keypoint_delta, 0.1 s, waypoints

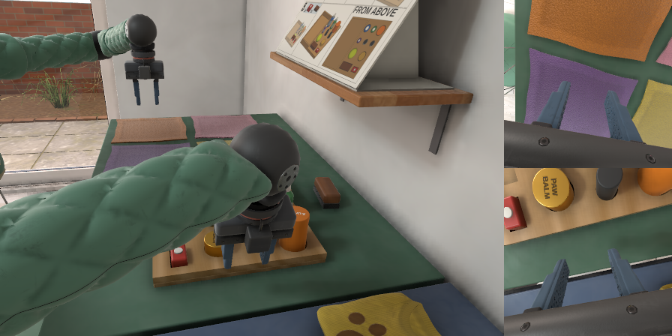R 6 375 439, -7 96 27, 97 1 23, 50. L -318 307 1085, 0 100 1, 97 0 25, 44. Base. Camera 460, 2 44 90, 100 -4 0

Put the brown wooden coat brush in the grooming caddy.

R565506497491500506518499501 L500500501 B500500500
